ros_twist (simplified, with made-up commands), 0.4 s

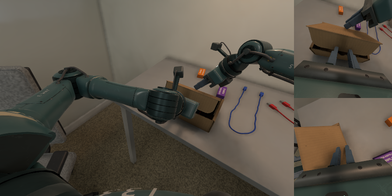R 594 49 102, 19 54 -82, 95 -32 1, 15. L 469 74 97, 80 -14 -59, -17 -99 1, 30. Base. Camera 104 38 414, 67 34 -65, 46 -89 0

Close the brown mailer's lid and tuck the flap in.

right_twist: {linear: {x: -0.006, y: 0.001, z: -0.010}, angular: {x: 0.00, y: 0.00, z: 0.00}}
right_gripper: {position: 0.016}
left_twist: {linear: {x: 0.021, y: -0.003, z: -0.010}, angular: {x: 0.01, y: -0.01, z: -0.02}}
left_gripper: {position: 0.030}
cmd_vel: {linear: {x: 0.000, y: 0.000}, angular: {z: 0.000}}
